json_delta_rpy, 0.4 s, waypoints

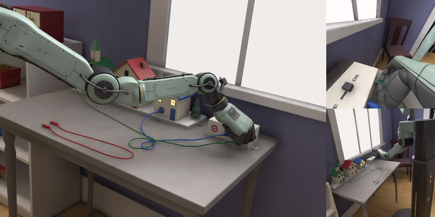R 861 -292 817, 40 19 -90, 26 -96 -9, 0, tips 23 42 129, 25 66 132, 8 54 76, -14 51 68. Base. Camera -140 -1081 1347, 59 73 -33, 79 -60 9

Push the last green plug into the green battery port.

{"arm": {"position": {"x": 8.9, "y": 3.5, "z": 1.9}, "rotation": {"roll": 0.0, "pitch": -0.2, "yaw": 0.0}, "thumb": {"thumb_x": 4.6, "thumb_y": 24.0, "thumb_z": -15.0}, "index": {"index_x": 5.4, "index_y": -22.5, "index_z": -16.6}, "middle": {"middle_x": 0.0, "middle_y": 0.0, "middle_z": -0.1}, "ring": {"ring_x": 0.0, "ring_y": 0.8, "ring_z": 0.3}}, "base": {"forward": 0.1, "left": 0.0, "turn_left": 0.0}}
